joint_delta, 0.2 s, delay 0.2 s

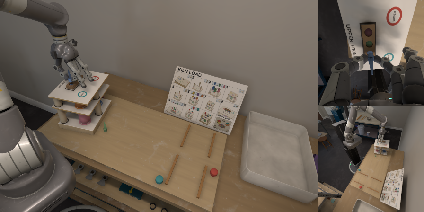R joints -80 28 -43 100 -3 76 76, 416 368 1123, -5 -8 -100, 40 -91 6, 14, tips 0 -20 175, 30 96 176, 0 17 177, -30 95 176. Torso joints 850. Base. Camera 56 -460 1711, 59 44 -67, 66 -75 8

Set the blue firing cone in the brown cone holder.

R503504503501503499498486t500513495i500500500m500480492r500500500 B500500500
